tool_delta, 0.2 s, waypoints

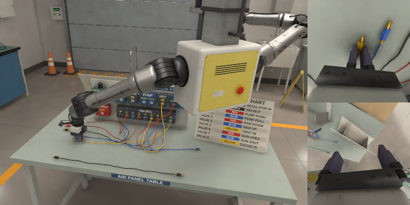R 500 303 1432, 0 100 0, 91 0 42, 94. L -430 812 1187, -6 100 1, 20 0 98, 13. Base. Camera 828, 1 43 90, 100 -3 0

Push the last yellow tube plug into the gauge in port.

R500500500 L478516449498500527487 B500500500
